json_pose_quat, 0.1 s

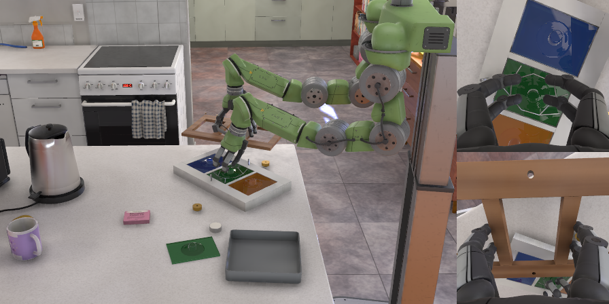R 579 -178 104, 0 -1 -100, -97 22 0, 126, tips 18 -74 146, 18 73 146, -18 73 146, -18 -73 146. L 577 46 56, 31 -10 -94, -31 -95 0, 33, tips 19 25 130, 18 -25 130, -18 -25 130, -18 25 131. Base. Camera 229 1769 918, 17 -89 -42, -98 -19 -1
{"right": {"position": [0.579, -0.178, 0.104], "rotation": [0.003, 0.623, -0.782, 0.002], "gripper": 0.126, "thumb": [0.018, -0.074, 0.146], "index": [0.018, 0.073, 0.146], "middle": [-0.018, 0.073, 0.146], "ring": [-0.018, -0.073, 0.146]}, "left": {"position": [0.577, 0.046, 0.056], "rotation": [0.027, 0.974, -0.154, 0.165], "gripper": 0.033, "thumb": [0.019, 0.025, 0.130], "index": [0.018, -0.025, 0.130], "middle": [-0.018, -0.025, 0.130], "ring": [-0.018, 0.025, 0.131]}, "base": [0.000, 0.000, 0.000]}

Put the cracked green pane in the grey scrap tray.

{"right": {"position": [0.579, -0.178, 0.105], "gripper": 0.116, "thumb": [0.018, -0.055, 0.150], "index": [0.018, 0.036, 0.152], "middle": [-0.018, 0.035, 0.152], "ring": [-0.018, -0.030, 0.151]}, "left": {"position": [0.576, 0.046, 0.043], "rotation": [0.027, 0.974, -0.154, 0.166], "index": [0.018, -0.025, 0.131], "middle": [-0.018, -0.025, 0.131]}}
